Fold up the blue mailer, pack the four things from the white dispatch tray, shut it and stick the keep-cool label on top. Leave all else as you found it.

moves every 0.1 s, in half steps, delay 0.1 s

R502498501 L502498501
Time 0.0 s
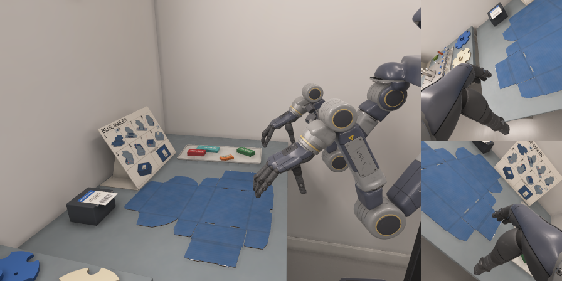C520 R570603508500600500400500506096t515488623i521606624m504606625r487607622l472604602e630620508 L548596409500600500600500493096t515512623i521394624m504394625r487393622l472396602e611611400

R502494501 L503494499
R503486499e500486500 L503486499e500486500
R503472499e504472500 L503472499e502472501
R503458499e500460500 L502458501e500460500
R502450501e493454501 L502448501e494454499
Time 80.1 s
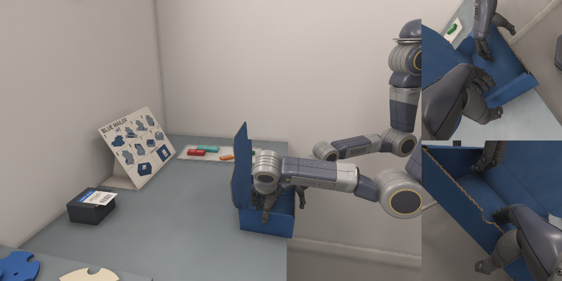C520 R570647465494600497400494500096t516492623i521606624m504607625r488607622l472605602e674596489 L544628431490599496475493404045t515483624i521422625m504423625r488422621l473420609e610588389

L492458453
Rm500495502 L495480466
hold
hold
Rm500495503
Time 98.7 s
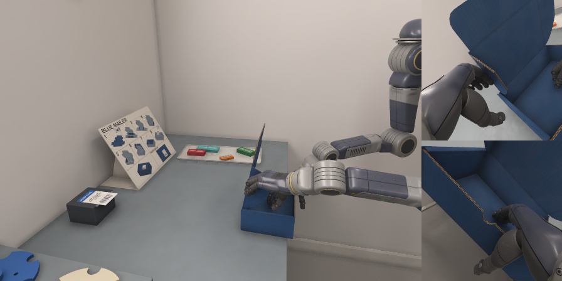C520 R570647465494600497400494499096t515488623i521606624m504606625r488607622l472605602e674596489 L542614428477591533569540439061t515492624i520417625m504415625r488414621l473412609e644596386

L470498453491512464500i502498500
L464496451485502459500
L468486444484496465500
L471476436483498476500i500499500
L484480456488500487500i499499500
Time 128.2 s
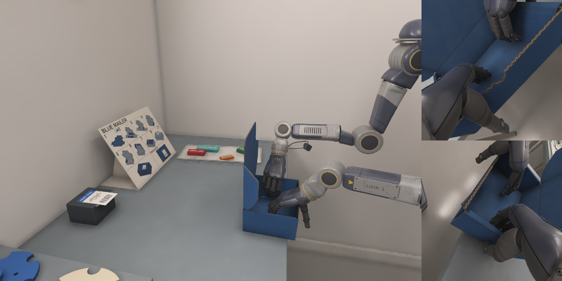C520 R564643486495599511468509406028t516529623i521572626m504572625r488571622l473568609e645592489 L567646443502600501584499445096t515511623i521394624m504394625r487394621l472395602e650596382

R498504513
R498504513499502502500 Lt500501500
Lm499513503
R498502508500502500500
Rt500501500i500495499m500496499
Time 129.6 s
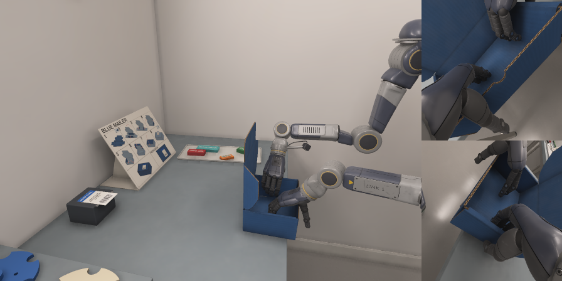C520 R564643487494599509468507405024t516532623i521571625m504571626r488570621l473568609e645592489 L567645444501600501583499445096t515512623i521394624m504394625r487394621l472395602e650596382

Rt501512497m500490498
Rt501513496i499488497m500490497
Rt501514495i499487497
Rt502516495i499486497m500489497l500498500 Lt500499500
Rt502516494m500489497r500498500 Lm499512501
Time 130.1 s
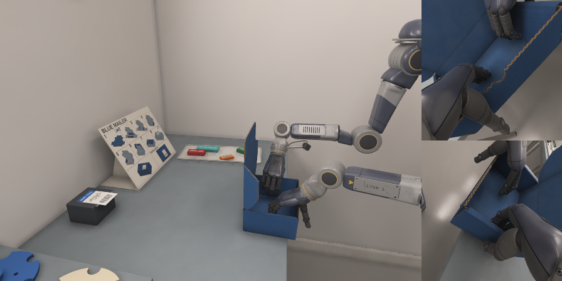C520 R564643487494599510468507406020t516534623i521568625m504569626r488569621l473566609e645592489 L567645444501600501583499445096t515513623i521394624m504394626r487394621l472395602e650596382

Rt502517494i499487497r500498500
R499494502t502519493i499486497m500489497r500498500l500498500
R499492502t502519492i499486496r500498500
R497490501t502520492i500486496m500489497r500498500l500498500
R498490499t503521491i500486495m500490496r500497500l500497500
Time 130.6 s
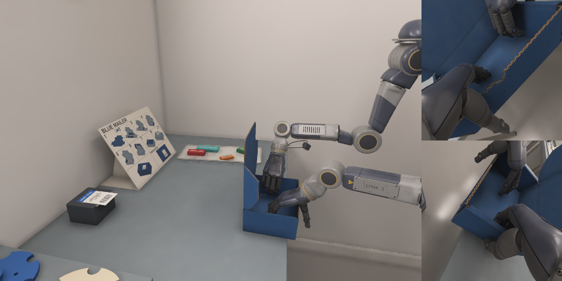C520 R564643488494599510468507406011t516538622i521563625m504564625r488566621l473563609e645592489 L567646444502600501583499445096t515512623i521394624m504394625r487394621l472395602e650596382

Rt503521491i500487496m500490497 Lm499511503
Rt502522490i499488496m500491497r500497499l500497500
Rt502522490i499489497r500497499
Rt502524489i499488496m501491497
R499494497t503526487i499487495m501491496l500498499 Lm500510503
Rt503528486i499485495m501490496r500499500l500497499 Lm500509503
Rm500489496
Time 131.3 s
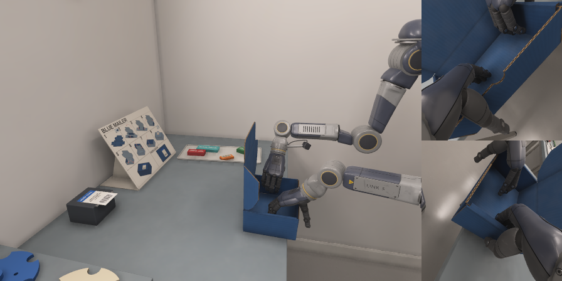C520 R564642488494599510468507406004t516540622i520558625m504560625r488562620l472560609e645592489 L567645444501600501584499445096t515512623i521394624m503395626r487394621l472395602e650596382

Rl501498500
R499492497i500485494r500498500
R499490497 Lm500508502
hold
hold
hold
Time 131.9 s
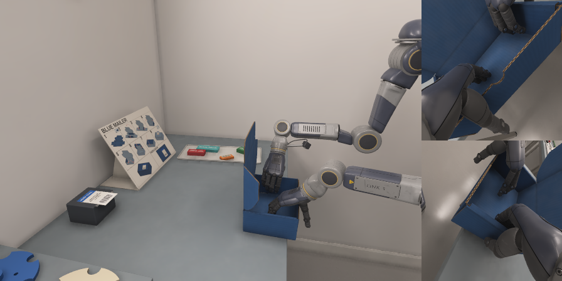C520 R564642488494599510468507406004t515540622i520558625m503559626r488560621l472560609e645592489 L567645444501600501584500445096t515512623i521394624m504394625r487394621l472395602e650596382

Lm500507502
hold
hold
hold
Lm500506502
hold
hold
Rt502529485i499487494r500498500l500498499
hold
Lm501506502
Rm502489495r500497499
Lm501505502
hold
Lm500505502
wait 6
Lm500505502
hold
hold
Lm500504502
R499500497
R499508497
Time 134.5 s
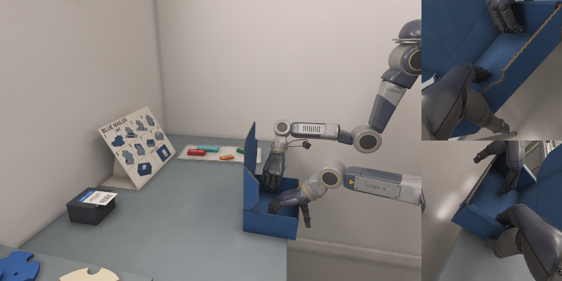C520 R564642488494599510468507406004t515539622i520558624m505559626r488560621l472560609e645592489 L567645443501600501584499445096t515512623i521394624m504394625r487394621l472395602e650596382

R501514498i500488495r500497499
R501518498
R501520498
R501520498t502528486i500489496l500499500
Lm501507502
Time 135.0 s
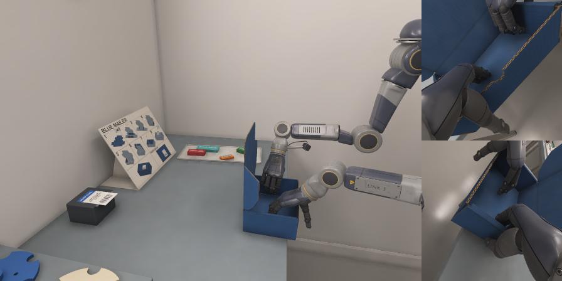C520 R564643488493599509468507406004t515539622i520557624m505558625r487560621l472559609e645592490 L568646443502600500584499445096t515512623i521394624m503391625r487394621l472395602e650596382

Rt504529485i500484493
Lm501508502
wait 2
R503522499 Lm501509502
R503524499t502523490i498489496m500493497l500499500
Rt500508497i499496499m500498499r500499500
Rt500499500i500501500m500501500r500501500l500501500 Lm501509503
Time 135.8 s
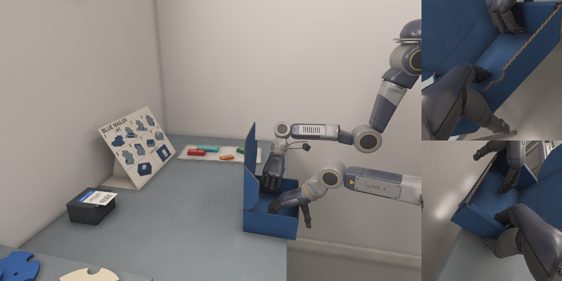C520 R563643488493599509468506406004t517538623i523557624m505558625r487559620l473559609e645592490 L567646443502600500584499445096t515512623i521394624m504392625r487394621l472395602e650596382

Rt500498500i501503500m500503500r500503500l500503500 Lm501510503
hold
Rm500502500
Rr500499500
Ri500502501
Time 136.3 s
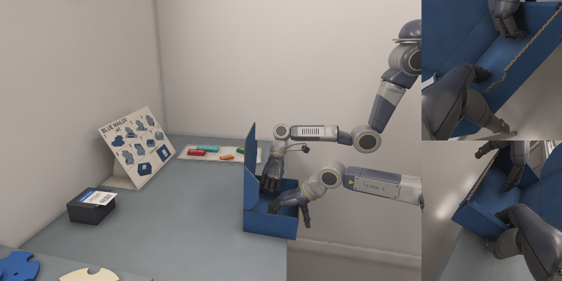C520 R563646487494599509467507406009t516535623i523558624m505561625r487562620l473562609e645592490 L567645443501600501584499445096t515512623i521394624m504394626r487394621l472395602e650596382

Lm500508502
hold
Rt500495499i500509501m500505500r500505500l500508500
R504502500t500487501i500517502m500510501r500510501l500512500
Rt499487501i500520502m499509501r500510501l500509500
R504500500t499491501i499518501l500506500
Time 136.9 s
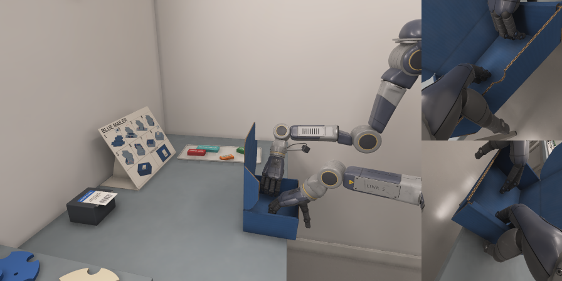C520 R563645488494599509467507406028t516525624i523568625m505569625r487569621l473572609e645592490 L567645443501600501584499445096t515512623i521394624m504394626r487394621l472395602e650596382

Rt499497501i497514501m499502500r500503500
R503500499i497509500 Lm500507501
Ri497505500r500501500
R503500499i499501500
Ri500495500 Lm500507502
Ri502491500
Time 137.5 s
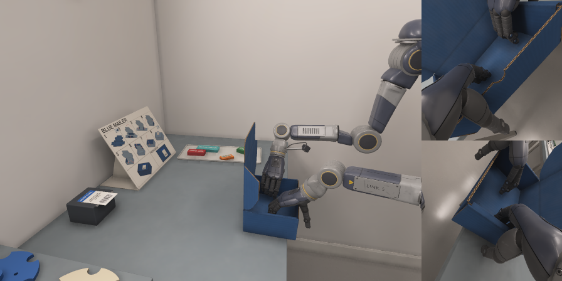C520 R564645488494599510467507406039t515522625i519582625m504571625r487572621l473574609e645592489 L567646443502600500584499445096t515512623i521394624m504394625r487394621l472395602e650596382

Ri502490500
hold
hold
Lm500508503
hold
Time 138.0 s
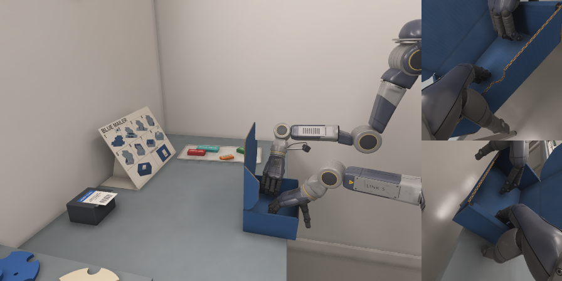C520 R564645488494599510467507406034t515522625i521571625m504571625r487572621l473574609e645592489 L567646443502600501584499445096t515512623i521394624m504394625r487394621l472395602e650596382

hold
hold
hold
hold
hold
Lm501507502
hold
hold
hold
hold
hold
hold
hold
Lm500507502
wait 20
R498464499t500499500i500501500m500502500r500501500l500501500
R496428498500498500500t500496500i500504500m500504500r500504500l500504500
R496414498t500494500i500506500m500506500r500506500l500506500
R501420503500498500500m500505500
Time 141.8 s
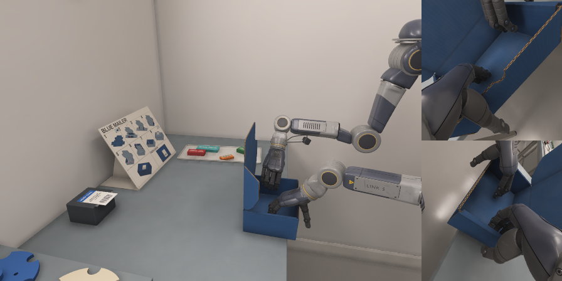C520 R563632487494599510468507405040t515519625i521575625m504575625r487575621l473577609e643591490 L567646443502600501584499445096t515512623i521394624m504394625r487394621l472395602e650596382

R510438525
R519458543
R515480532
R505494512
hold
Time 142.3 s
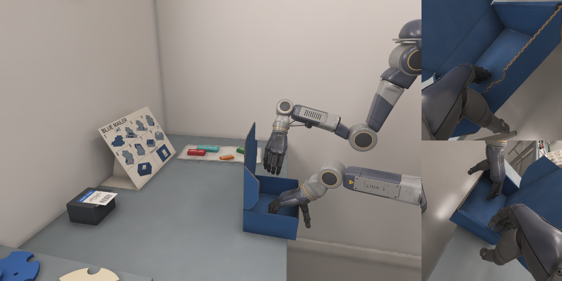C520 R566622494493599509469507405046t515516625i521577625m504578625r487578621l473580609e642591491 L567646443501600500584499445096t515512623i521394624m504394625r487394621l472395602e650596382

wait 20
Lm500506502
hold
hold
hold
hold
hold
hold
hold
hold
R502512501
R501522503
